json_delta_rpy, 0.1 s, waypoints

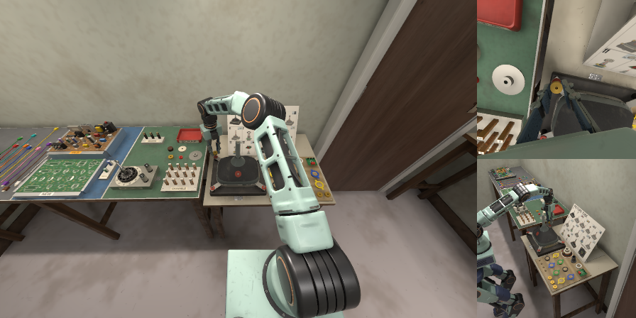R 625 269 100, 0 0 -100, 48 -88 0, 27. Base. Camera -2 135 752, 66 0 -75, 0 -100 0

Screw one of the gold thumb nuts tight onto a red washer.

{"arm": {"position": {"x": 0.0, "y": 0.0, "z": -6.0}, "rotation": {"roll": 0.2, "pitch": 0.2, "yaw": -0.3}, "grip": 0.17}, "base": {"forward": -0.5, "left": 0.0, "turn_left": 0.0}}
